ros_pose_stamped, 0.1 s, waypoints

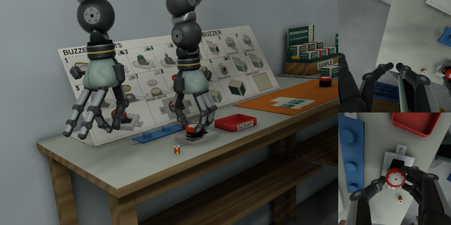R 445 -9 45, 0 0 -100, -100 -3 0, 42, tips 0 -28 144, 23 22 145, 0 32 147, -23 23 146. L 506 226 106, -1 -1 -100, 0 -100 1, 4, tips 0 12 145, 23 -103 129, 0 -10 147, -23 -103 129. Base. Camera -58 764 318, 58 -78 -25, -81 -58 -9
right_pose: {position: {x: 0.4448, y: -0.0091, z: 0.0445}, orientation: {x: -0.718, y: 0.696, z: -0.001, w: 0.001}}
right_gripper: {position: 0.0421}
right_thumb: {thumb_x: 0.0000, thumb_y: -0.0277, thumb_z: 0.1442}
right_index: {index_x: 0.0230, index_y: 0.0224, index_z: 0.1453}
right_middle: {middle_x: 0.0000, middle_y: 0.0321, middle_z: 0.1470}
right_ring: {ring_x: -0.0230, ring_y: 0.0225, ring_z: 0.1456}
left_pose: {position: {x: 0.5060, y: 0.2256, z: 0.1056}, orientation: {x: 1.000, y: -0.002, z: -0.003, w: 0.004}}
left_gripper: {position: 0.0043}
left_thumb: {thumb_x: 0.0000, thumb_y: 0.0122, thumb_z: 0.1451}
left_index: {index_x: 0.0230, index_y: -0.1026, index_z: 0.1291}
left_middle: {middle_x: 0.0000, middle_y: -0.0099, middle_z: 0.1467}
left_ring: {ring_x: -0.0230, ring_y: -0.1026, ring_z: 0.1292}
base: {forward: 0.0000, left: 0.0000, turn_left: 0.000}

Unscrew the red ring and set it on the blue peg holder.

right_pose: {position: {x: 0.4442, y: -0.0077, z: 0.0446}, orientation: {x: -0.902, y: 0.431, z: -0.001, w: 0.002}}
right_gripper: {position: 0.0267}
right_thumb: {thumb_x: 0.0000, thumb_y: -0.0116, thumb_z: 0.1393}
right_index: {index_x: 0.0230, index_y: 0.0165, index_z: 0.1440}
right_middle: {middle_x: 0.0000, middle_y: 0.0139, middle_z: 0.1429}
right_ring: {ring_x: -0.0230, ring_y: 0.0172, ring_z: 0.1444}
left_pose: {position: {x: 0.5061, y: 0.2250, z: 0.1053}, orientation: {x: 1.000, y: -0.002, z: -0.003, w: 0.004}}
left_gripper: {position: 0.0038}
left_thumb: {thumb_x: 0.0000, thumb_y: 0.0121, thumb_z: 0.1452}
left_index: {index_x: 0.0230, index_y: -0.1027, index_z: 0.1286}
left_middle: {middle_x: 0.0000, middle_y: -0.0101, middle_z: 0.1468}
left_ring: {ring_x: -0.0230, ring_y: -0.1027, ring_z: 0.1286}
base: {forward: 0.0001, left: -0.0005, turn_left: 0.001}
